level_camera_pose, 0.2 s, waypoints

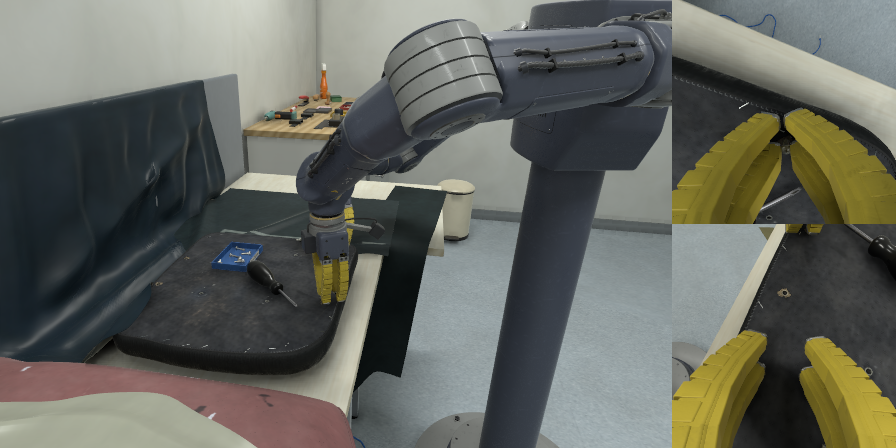R -3 468 954, 1 64 -77, -100 -3 -4, 31. L -4 475 756, 5 100 1, 27 0 -96, 3. Camera 563, 0 39 92, 100 -1 0
R499617489501564423400497496031 L499619439505600501527500404003

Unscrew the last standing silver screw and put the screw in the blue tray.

R499618489502564423400499496030 L496620441502600505595500468000
